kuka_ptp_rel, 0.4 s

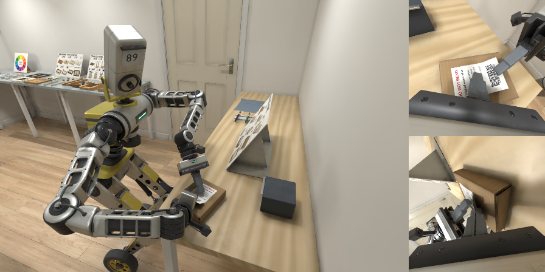R joints 33 72 -33 88 -43 81 17, 416 -295 54, 4 89 -46, -23 -44 -87, 0. L joints 98 -9 -103 86 -121 47 61, 434 -239 53, 44 -56 -71, -79 -62 0, 0. Torso joints 258. Base. Camera 553 -823 606, -16 87 -48, 98 18 0

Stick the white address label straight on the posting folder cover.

R: PTP_REL {A1 0.34, A2 -0.28, A3 -0.15, A4 -0.27, A5 -0.28, A6 0.35, A7 0.10}
R: GRIP(0.0)
L: PTP_REL {A1 -0.75, A2 -0.28, A3 -0.44, A4 -0.47, A5 -0.78, A6 -0.31, A7 0.24}
L: GRIP(0.3)
